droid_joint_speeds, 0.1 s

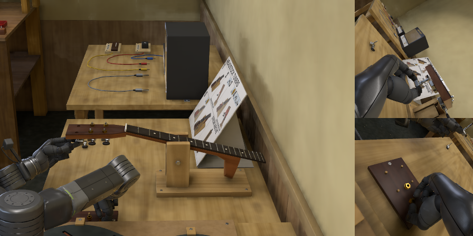R joints 98 52 -92 91 123 -71 -71, 489 -198 17, 0 0 -100, -21 98 0, 7, tips 17 31 106, 18 63 108, 7 43 74, -10 40 66, -21 39 59. L joints 27 7 -62 122 -83 -91 155, 456 60 141, 95 -19 23, -19 -98 -2, 6, tips 16 -32 124, 15 -61 125, 7 -45 63, -10 -43 56, -22 -42 51. Torso joints 176. Base. Camera 295 -1468 865, 28 88 -39, 96 -30 2

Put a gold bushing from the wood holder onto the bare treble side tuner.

[-0.01, 0.01, 0.00, 0.00, 0.00, 0.02, 0.03, 0.98, 0.000, 0.000, 0.000, 0.001, -0.015, 0.001, 0.000, 0.000, 0.000, 0.000, 0.000, 0.000, 0.000, 0.000, 0.000, 0.02, -0.02, 0.02, 0.00, 0.01, 0.01, -0.02, 1.00, 0.000, 0.000, 0.000, 0.000, 0.000, 0.000, 0.000, 0.000, 0.000, 0.000, 0.000, 0.000, 0.000, 0.000, 0.000, 0.000, 0.000, 0.000, 0.00]
